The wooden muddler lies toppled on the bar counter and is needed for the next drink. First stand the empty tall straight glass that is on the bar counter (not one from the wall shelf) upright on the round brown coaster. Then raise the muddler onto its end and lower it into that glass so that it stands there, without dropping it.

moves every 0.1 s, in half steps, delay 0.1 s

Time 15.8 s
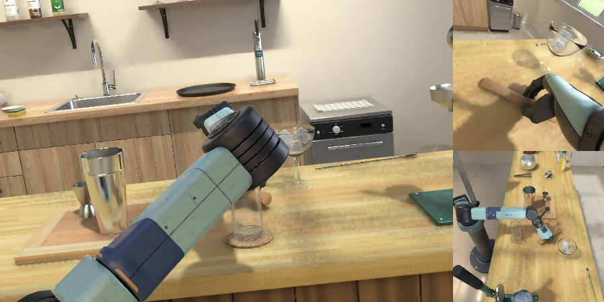C514 R499611590479596517574505567017t516531623i523563624m506564624r490541557l478541552e501554467

R515510485
R504504494502496500500
hold
hold
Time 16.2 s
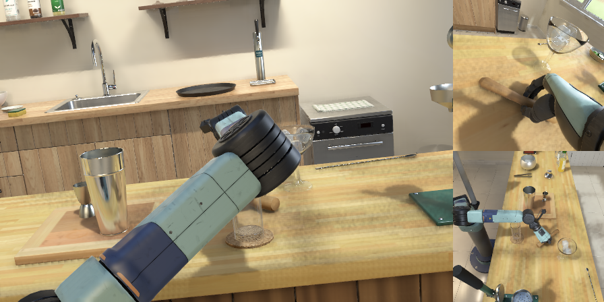C514 R501613587478596517570504571018t515531624i523563624m506564624r490542556l478542551e505555462

hold
Rt500508498i500496500m500496499
R500500502t500501500i500499500m500499500
Rt500498500i500502500m500502500
R498500502498500500500t500497500i500504500m500504500
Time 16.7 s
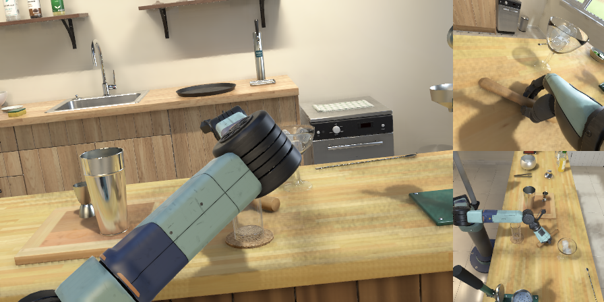C514 R501613587477596517570504571019t515530624i523563625m506564625r490542556l478542551e505555462

R492496508494500494500t500491500i500509500m500508500r500499501l500499501e489500520
R483494517489502485500t500489500i500510500m500509500r500497503l500500503e472494539
R468490533479502473500t500492500i500506500r500499506l500499504e445488569
R456490544472502463500i500503501r500499505l501498506e419488594
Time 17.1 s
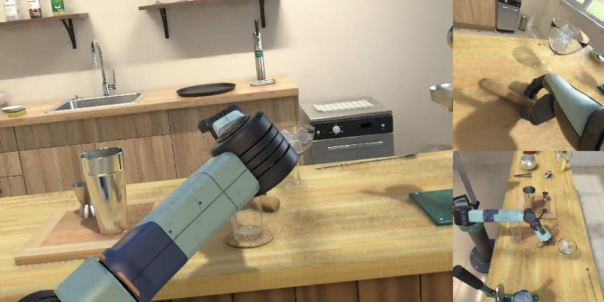C514 R500613589480597514571504571035t515522625i523572625m506572625r490541557l478542552e503555465

R445492553466502454500e396498613
R441498557464502450500r500500502l500500502
R439504557464502452500r500500502l500500502
R441510555468502454500r500500502
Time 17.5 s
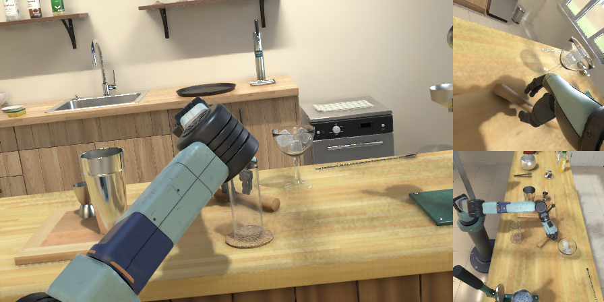C514 R493612596505600496572500569042t515518624i523575626m506575625r490540563l478540558e488554482

R454510546474502463500r500500502
R464512534481500473500r500500502l501499501
R481506517489500483500
hold
